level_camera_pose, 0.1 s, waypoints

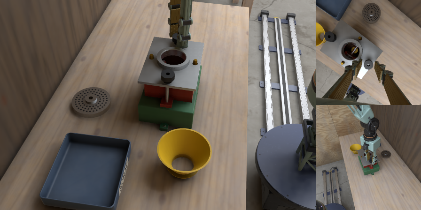R 66 548 824, 0 100 0, -30 0 95, 52. Camera 1555, 1 72 70, 100 -1 0
R516637456500600500470500595052

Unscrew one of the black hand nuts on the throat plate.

R516637456500600500469500595014
